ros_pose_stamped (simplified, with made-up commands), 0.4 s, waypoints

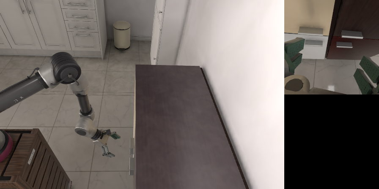R 412 -615 606, -11 -67 -73, -97 22 -6, 112. Camera -159 -710 1684, 69 -6 -72, -3 -100 5
pose: {position: {x: 0.4117, y: -0.6146, z: 0.6061}, orientation: {x: 0.572, y: -0.734, z: 0.249, w: 0.269}}
gripper: {position: 0.1119}

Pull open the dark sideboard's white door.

pose: {position: {x: 0.4640, y: -0.6433, z: 0.5042}, orientation: {x: 0.653, y: -0.649, z: 0.286, w: 0.266}}
gripper: {position: 0.1120}
